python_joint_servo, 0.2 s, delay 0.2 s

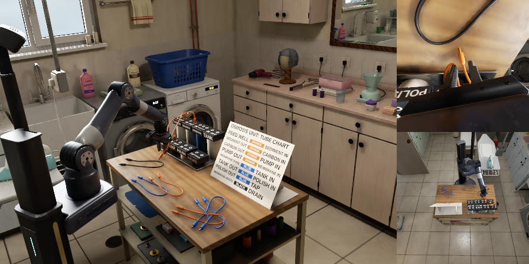R joints 1 62 63 14 47 -12, 664 27 52, 16 17 -97, -4 98 17, 28. Torso joints 532. Base. Camera -859 -1201 935, 78 50 -37, 51 -86 -6
arm.servo_j([0.020, 1.084, 1.091, 0.244, 0.818, -0.204])
arm.gripper.move(0.028)
torso.move(0.532)
base.move(0.000, 0.000, 0.000)

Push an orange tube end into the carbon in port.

arm.servo_j([0.021, 1.075, 1.093, 0.241, 0.832, -0.201])
torso.move(0.530)
base.move(-0.001, 0.000, 0.001)
